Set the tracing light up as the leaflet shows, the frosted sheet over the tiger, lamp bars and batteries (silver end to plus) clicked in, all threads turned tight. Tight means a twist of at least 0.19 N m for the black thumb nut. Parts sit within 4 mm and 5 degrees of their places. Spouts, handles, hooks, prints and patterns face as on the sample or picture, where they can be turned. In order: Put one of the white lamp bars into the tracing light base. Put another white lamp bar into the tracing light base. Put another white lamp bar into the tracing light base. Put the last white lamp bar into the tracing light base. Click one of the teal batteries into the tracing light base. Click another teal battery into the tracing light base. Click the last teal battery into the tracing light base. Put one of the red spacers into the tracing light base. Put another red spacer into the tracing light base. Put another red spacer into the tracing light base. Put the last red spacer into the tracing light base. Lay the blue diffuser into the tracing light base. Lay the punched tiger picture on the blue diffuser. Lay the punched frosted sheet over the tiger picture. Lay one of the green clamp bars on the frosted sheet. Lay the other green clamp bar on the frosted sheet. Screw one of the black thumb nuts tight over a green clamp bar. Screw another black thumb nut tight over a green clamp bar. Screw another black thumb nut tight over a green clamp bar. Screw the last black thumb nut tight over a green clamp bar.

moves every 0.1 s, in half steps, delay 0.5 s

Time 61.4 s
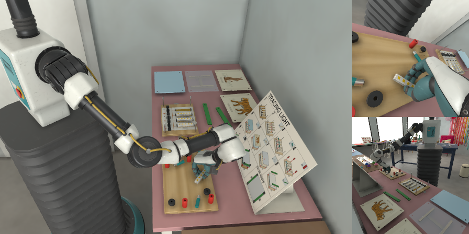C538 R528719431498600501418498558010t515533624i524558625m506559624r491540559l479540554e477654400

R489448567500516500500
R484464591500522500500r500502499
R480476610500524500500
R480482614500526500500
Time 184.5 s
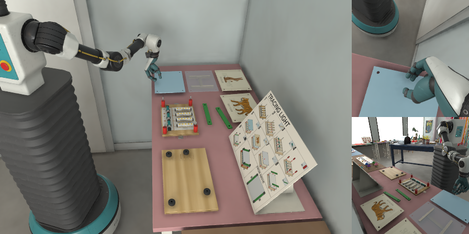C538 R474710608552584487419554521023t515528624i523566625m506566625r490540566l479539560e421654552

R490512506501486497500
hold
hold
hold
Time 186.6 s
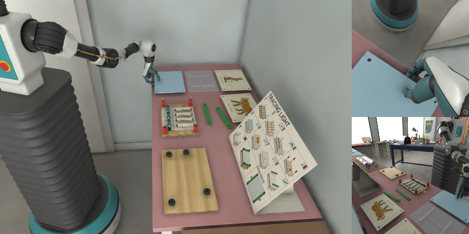C538 R472720615560580505420560493023t515528624i523566625m506566625r490540566l479539560e416652557

R498498496t500505500
Rt500505500i500496500m500495500
Rt500506500i500494500m500494500
Ri500499500m500494500
Rt500501500i500498500m500499500
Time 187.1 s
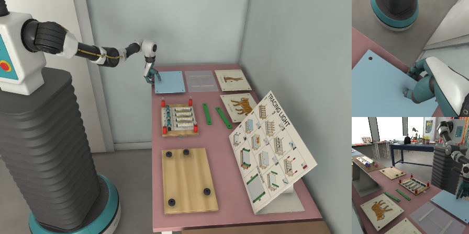C538 R473720615559580505420560494022t515528624i524566625m506565625r490540566l479539560e417651557

Rt501506497i499497498m500499498r500500499l500500499
Rt501510496i499494498m500497497r500500497l500500498
Rt501513496i499493498m500494497l501500497
Rt501510497r500500497
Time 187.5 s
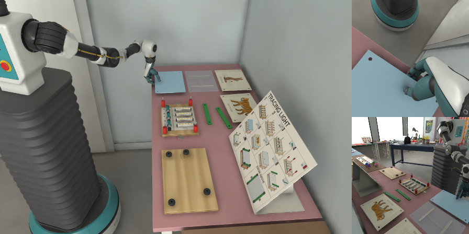C538 R473720615560580505420560493013t515532625i524562626m506559626r490540566l479539560e416651557

Rr500500497l501501497
Rr500500497
Rr500500497l500500498
Rr500500497l500500498
hold
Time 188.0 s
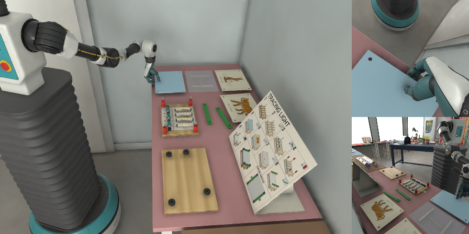C538 R473720615560580505420560494010t515535624i524561626m507558625r490540563l479539557e416651557

R497496499499500498500r500501497l500501498
R496492500500500485500
R493488499503500471500
R492488497504500462500t501509497i499494498m499495498r499501499l500501499
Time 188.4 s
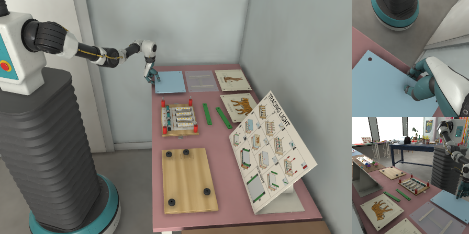C538 R473720615560580505420560494010t515535624i524561626m507558625r490540560l479539554e416651557

R492486497505500459500
R493486499503500460500m499495498r499501499l500501499
R492486497503500460500t500506499r500501499
R493488499504500457500t500505499
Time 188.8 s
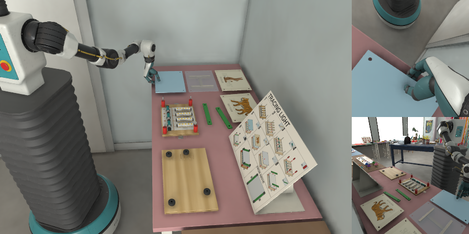C538 R473719615567574505426567494007t515537623i523560625m507557625r491541557l479540552e413656555

R495488498505500459500r500501499
R496488500503500460500t500505498m500495498
R496488500504500462500
R495492498502500473500
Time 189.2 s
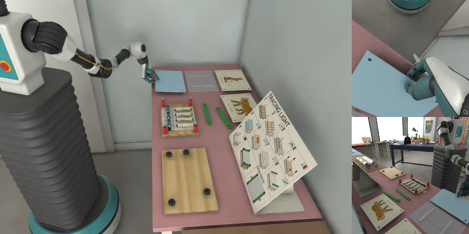C538 R473716615585553506447585496002t515540623i523557624m506556624r490542556l478541551e405664550

Rt500506498
hold
Ri500499500
hold
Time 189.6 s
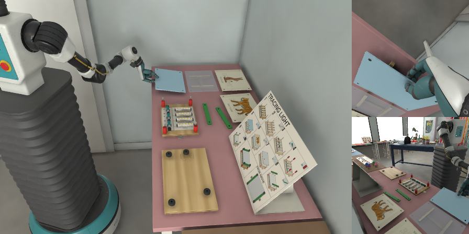C538 R473714615596528507472596498001t515540623i523556624m506555624r490543556l478542551e398668547

R499494498501500491500t500512496i500496499m500493497r500500501
R499492498503500477500t501517493i499493497m499490495
R497490497503500464500t501517493
R496488500503500460500t501517493i499493498m499489495r500501499
R496486500504500457500m500490495
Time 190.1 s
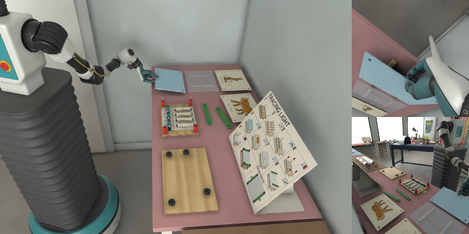C538 R472714615597524507476597498001t515540623i523556624m506555624r490543556l478542551e397669546

R496482500505500459500t502518492
R497480499505498459500
R499478498504498457500
R499474498503498464500
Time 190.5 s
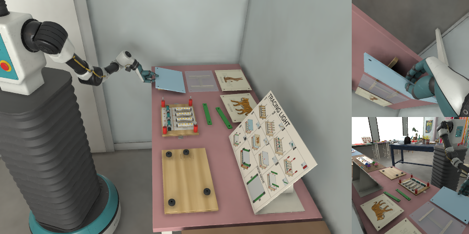C538 R473712615600504507496600499000t515540623i523555624m505554624r490543556l478542551e395670545

R497460499
R497448499
R497444497
R497456499
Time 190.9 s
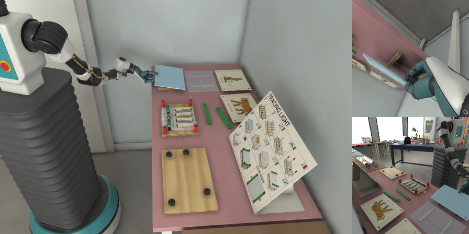C538 R472708615597477508523597502000t515539623i523554624m506555624r490543556l478542551e395670545

R497474499t500520492i499495498
hold
hold
hold
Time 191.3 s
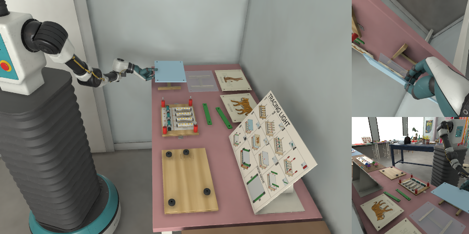C538 R472700615595469508530595503000t515539623i523554624m506555624r490543556l478542551e394672543

B500500495
B500500482
B499501463
B499501448
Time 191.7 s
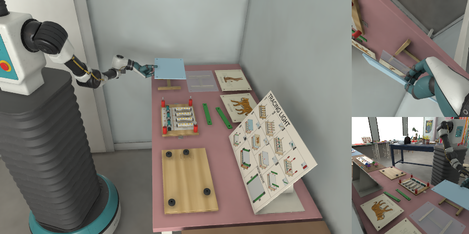C538 R472697615595470508530595502000t515539624i523554624m506555624r490543556l478542551e394672543

B499501438
B499501437
B499501445
B499501459
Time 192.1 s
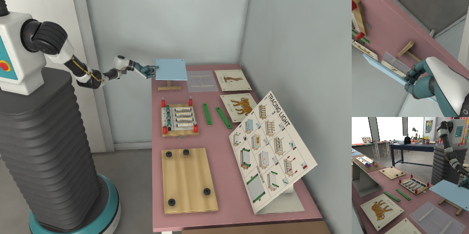C538 R477697608595470503530595501000t515539624i523554624m506555624r490543556l478542551e395672540

B499500478
hold
hold
hold
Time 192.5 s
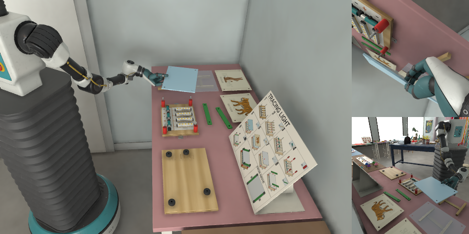C538 R492697582594469487530595496000t515539624i523554624m506555624r490543556l478542551e399672529

R497496499499502498500
hold
hold
hold
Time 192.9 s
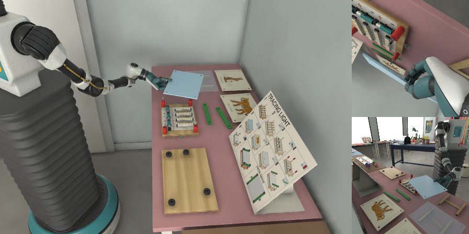C538 R494697576594469483530595495000t515539624i523554624m506555624r490543556l478542551e400672527

R496480484499498498500
R492466464499494498500
R486464434499490498500
R482476410500486496500
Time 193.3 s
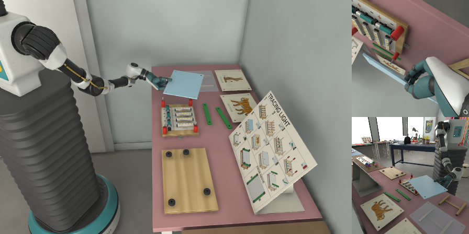C538 R494697576594469483530595494000t515539624i523554624m506555624r490543556l478542551e400672527

R479484392500484496500t501521491m499491496
R480484383500484494500
R478484379498482494500
R479486381498482494500
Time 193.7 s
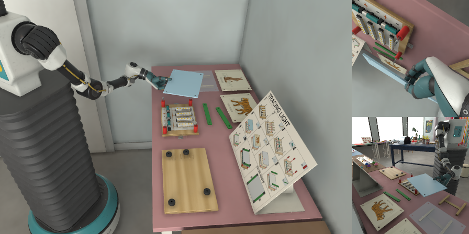C538 R493693571594469486530595495000t515539624i523554624m506555624r490543556l478542551e397677519

R478494384500482496500
R480506394500484496500
R484530418500488496500
R489550448500492496500
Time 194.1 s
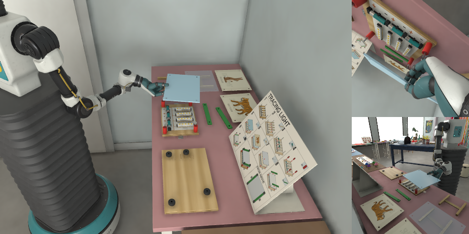C538 R490691549595467497532595498000t514540624i523555624m505555624r490543556l478542551e390685493

R495556476
R497548493
R498528501
R499510503
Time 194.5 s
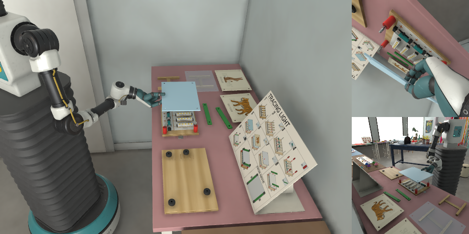C538 R486692530594466507534594502000t514540624i523555624m505555624r490543556l478542551e389683470

hold
hold
hold
hold
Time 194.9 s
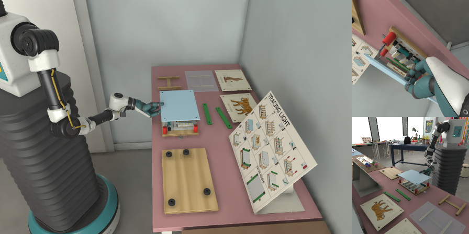C538 R485703525593465509535594503000t514540624i523555624m505555624r490543556l478542551e388681461

R502496504
hold
hold
R499496503
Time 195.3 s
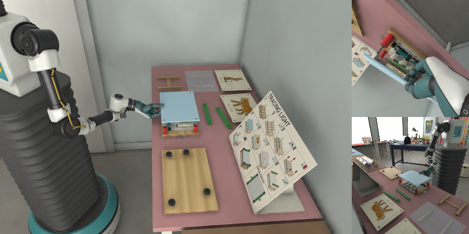C538 R485703525593465509535594503000t514540624i523555624m505555624r490543556l478542551e388681462

hold
R499496503
R499498503
R499508503
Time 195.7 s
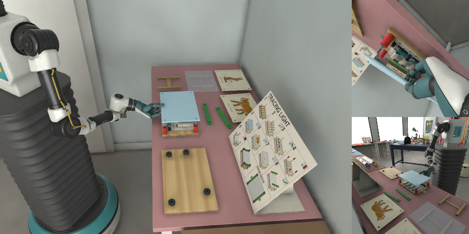C538 R486703525593465509535594503000t514540624i523555624m505555624r490543556l478542551e389681462

R498518505497502499500
R499518503
R499510503498500501500
R498506501
R498506501
R498508501
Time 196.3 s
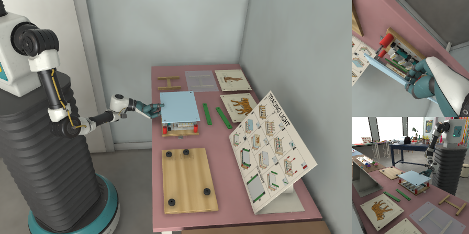C538 R486705526593465509535594502000t514540624i523555624m505555624r490543556l478542551e388681463

R499506503
hold
hold
hold
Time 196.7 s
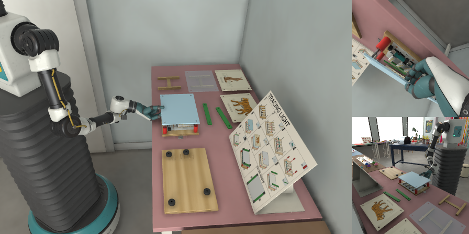C538 R485707526594466509534594501000t514540624i523555624m505555624r490543556l478542551e388682464

R498500501498500512500t500519492i499496499m500492497
R498502501498500522500t499516493i499498499m501494497
R498504501498500531500t499514494m501495498
R498506501497502534500t499512495i500499500
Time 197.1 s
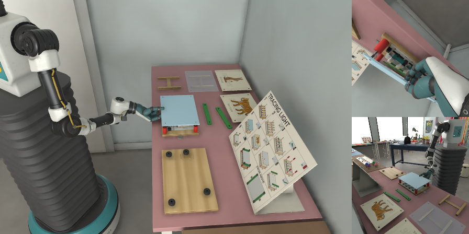C538 R486709526594466509534594501000t514540624i523555624m505555624r490543556l478542551e388682464

R498506501495502535500t499510496
R497506503496500532500
R497502503498500522500t498508497
R499500503m499495498
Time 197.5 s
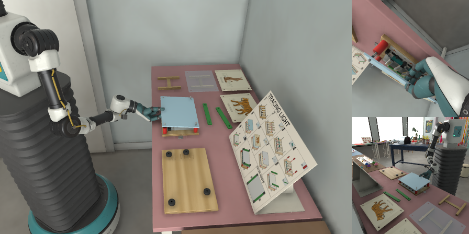C538 R486710526597478510522598501000t514540623i523556624m507555624r490543556l478542551e388682464

Rt499507497
hold
hold
Rt500503499i500499500m500497499
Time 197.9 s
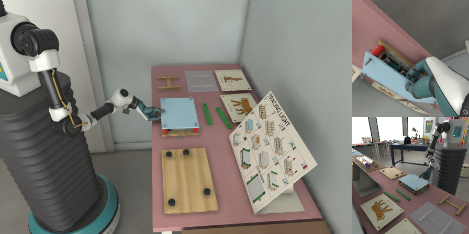C538 R485713526600499510501600498000t514541623i524556625m507556625r490543556l478542551e389682465

Rt500500501i500501500m501500500
Rt500498500i500502500m500502500
Rt500497500i500504500m500504500
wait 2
Rt500497500m500501500r500499502l501498502
Rt501496501m500501500r500498506l500498505
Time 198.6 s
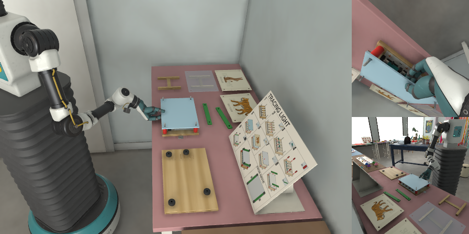C538 R485713526600500509500600498003t514540624i524558625m507557625r490543556l478542551e390682465

Rt501496501m500501500r500498504l500499504
Rr500497504l500499503
R494496500500500504500r500498504l500500502
R487494501499500509500t500499500
R478492498498500516500l501500502
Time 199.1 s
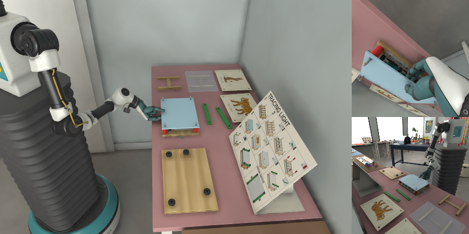C538 R485713526600500509500600498009t514536623i524561625m507560625r490543557l479540552e390682465

R467488499498500520500r500500502
R464480497495500526500l500500502
R470468500498500531500r500501501l500500502
R478468500496500528500r500501501
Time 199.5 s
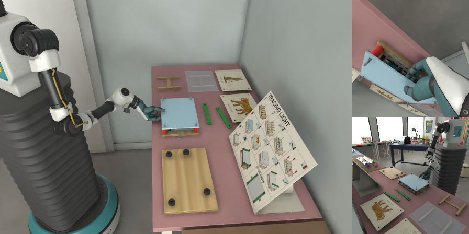C538 R485713526600501509499600498013t515533624i524561625m507561625r490540562l478539556e390682465

R490480502498500516500
hold
hold
hold
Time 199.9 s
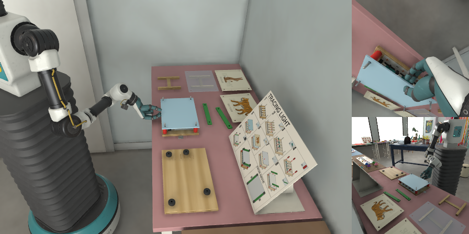C538 R479711525598517509484599496013t515533624i524561625m507561625r490539565l479539558e390681463

R502476504500500500500t500496500i500505500m500504500
R510458509499500503500
R537454522499498509500m500504500
R564468534499498518500i500501500
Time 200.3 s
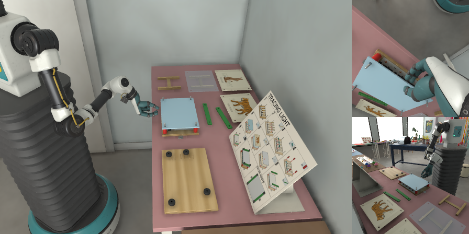C538 R477708525596527509474596496013t515533624i524561625m507561625r490540566l479539560e392681463

R589478548498498522500
R600484554498498527500
R606486558499496529500
R600488554498496527500
